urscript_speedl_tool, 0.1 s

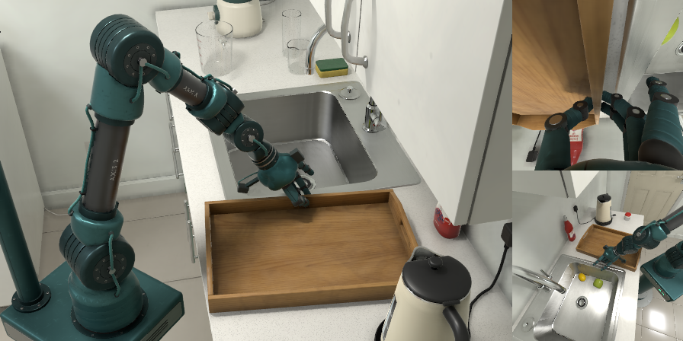R 95 1039 1234, 56 82 6, -10 0 99, 5, tips 0 -13 143, 35 79 145, 12 10 146, -12 10 147, -35 79 145. Camera 1078, -1 61 79, 100 2 0

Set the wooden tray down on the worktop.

speedl(in_tool([-0.004, 0.004, 0.000, -0.03, 0.00, 0.01]), a=5)
rq_move(244)
set_thumb([0.000, 0.000, 0.000])
set_index([0.000, 0.000, 0.000])
set_middle([0.000, 0.011, -0.009])
set_ring([0.000, 0.000, 0.000])
set_little([0.000, 0.000, 0.000])
